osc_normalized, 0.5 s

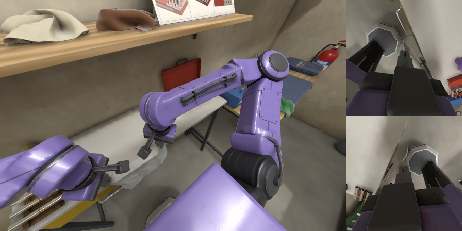R 313 -144 156, 13 0 -99, -76 -64 -10, 2. L 312 63 156, 12 0 -99, 77 -64 10, 2. Base. Head -38 48. Camera 112 -49 557, 53 -41 -74, -62 -79 0

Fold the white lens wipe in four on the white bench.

[0.245, -0.015, -0.263, 0.012, -0.077, -0.108, 0.99, 0.253, 0.016, -0.264, -0.012, -0.070, 0.100, 1.00, 0.000, 0.000, 0.000, 0.000, 0.000]
